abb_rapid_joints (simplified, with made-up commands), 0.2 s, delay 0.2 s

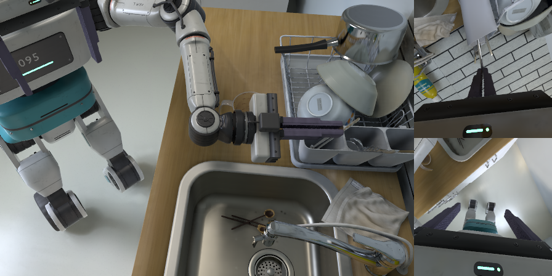R joints 158 -9 -130 51 -12 108 -134, 372 21 426, 0 0 -100, 0 -100 0, 128. L joints 111 19 -124 61 -148 84 81, 749 389 329, 61 79 -5, -73 59 34, 5. Torso joints 207. Camera 917 -77 869, -46 38 -80, 63 78 1
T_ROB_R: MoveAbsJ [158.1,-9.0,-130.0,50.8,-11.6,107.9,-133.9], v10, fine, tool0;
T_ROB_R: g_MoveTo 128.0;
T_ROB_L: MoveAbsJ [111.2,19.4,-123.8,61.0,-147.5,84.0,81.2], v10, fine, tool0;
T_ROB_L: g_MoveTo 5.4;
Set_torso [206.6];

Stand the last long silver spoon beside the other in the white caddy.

T_ROB_L: MoveAbsJ [108.7,20.9,-124.7,64.4,-149.3,85.7,85.3], v80, fine, tool0;
T_ROB_L: g_MoveTo 0.5;
